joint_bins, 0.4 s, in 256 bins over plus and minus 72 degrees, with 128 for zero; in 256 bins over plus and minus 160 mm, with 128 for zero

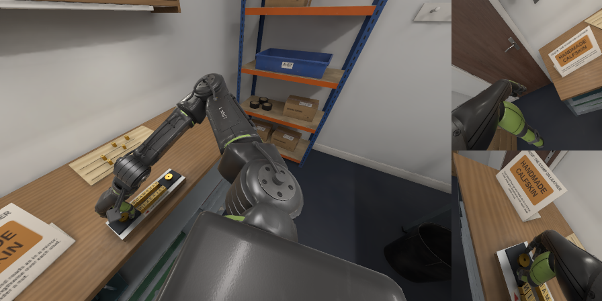R joints 107 55 -126 124 50 -42 62, 438 -169 48, 0 0 -100, 89 46 0, 21, tips 15 22 124, 15 73 125, 6 43 74, -10 40 66, -22 39 59. L joints 98 81 -47 121 93 -104 39, 350 352 344, 0 0 -100, -100 0 0, 96, tips 15 12 123, 21 -106 124, 4 -106 125, -13 -107 122, -28 -104 102. Torso joints 362. Base. Head -70 42. Camera 50 -78 537, 25 -70 -67, -94 -34 0

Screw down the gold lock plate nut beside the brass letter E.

126 128 130 129 125 124 134 32 128 131 128 128 124 128 128 128 128 128 128 128 128 128 128 128 128 128 128 128 128 128 255 128 128 128 128 128 128 128 128 128 128 128 128 128 128 128 128 128 128 128 128 128
